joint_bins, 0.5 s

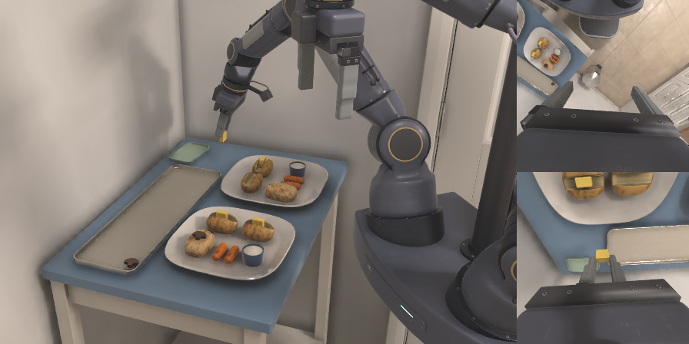R joints 18 27 -59 91 34 45 -50, 309 -643 132, 22 -17 -96, 61 79 0, 24. L joints -45 20 -4 58 -15 114 37, 372 61 482, 0 0 -100, 0 100 0, 110. Torso joints 551. Base. Camera 727 761 766, -31 -83 -46, -94 34 1

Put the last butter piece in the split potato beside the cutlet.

45 87 80 205 89 81 159 55 128 128 128 128 128 128 128 255 128 128 128 128
